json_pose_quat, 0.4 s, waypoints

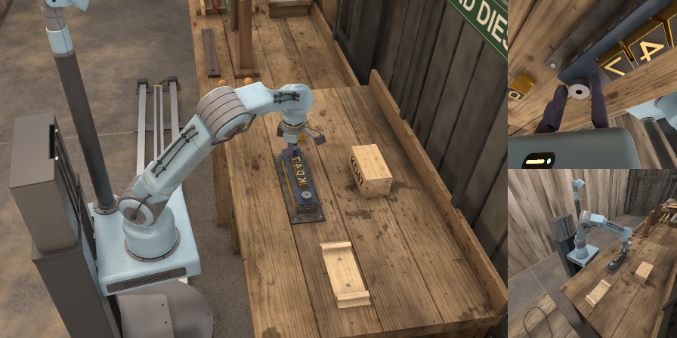R 517 75 70, 0 0 -100, -57 -82 0, 36. Base. Camera 82 -1012 1084, 21 70 -68, 96 -28 0
{"arm": {"position": [0.517, 0.075, 0.070], "rotation": [0.001, 0.954, -0.299, -0.002], "gripper": 0.036}, "base": [0.000, 0.000, 0.000]}

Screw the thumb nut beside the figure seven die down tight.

{"arm": {"position": [0.527, 0.076, 0.070], "rotation": [0.000, 1.000, -0.003, -0.004], "gripper": 0.000}, "base": [0.000, 0.000, 0.001]}
